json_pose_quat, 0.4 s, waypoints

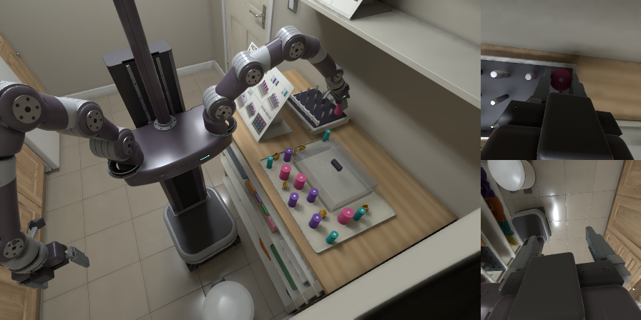R 322 -431 143, 0 0 -100, 0 -100 0, 94. L 166 782 104, 9 51 -85, 98 -18 0, 38. Base. Camera 705 -101 840, -53 31 -79, 51 86 0
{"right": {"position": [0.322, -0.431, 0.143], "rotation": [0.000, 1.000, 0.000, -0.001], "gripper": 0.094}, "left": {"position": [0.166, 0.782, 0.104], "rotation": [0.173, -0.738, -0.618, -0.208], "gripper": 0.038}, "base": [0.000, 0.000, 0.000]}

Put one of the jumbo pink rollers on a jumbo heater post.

{"right": {"position": [0.323, -0.432, 0.143]}, "left": {"position": [0.165, 0.782, 0.101], "gripper": 0.050}, "base": [-0.001, 0.000, 0.000]}
